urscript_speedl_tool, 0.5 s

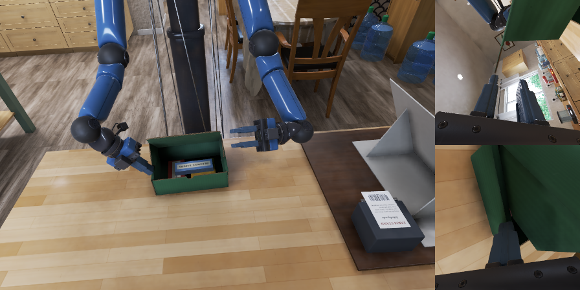R -248 620 572, 58 82 6, 81 -58 10, 0. L 31 497 570, -93 -19 -31, 8 73 -68, 30. Base. Camera 705, -3 67 74, 100 4 0

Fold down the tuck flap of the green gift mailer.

speedl(in_tool([0.000, 0.000, 0.000, 0.00, 0.00, 0.00]), a=5) # right
rq_move(251) # right
speedl(in_tool([0.013, -0.037, 0.036, 0.06, 0.01, 0.17]), a=5) # left
rq_move(173) # left
set_base([0.000, 0.000, 0.000])
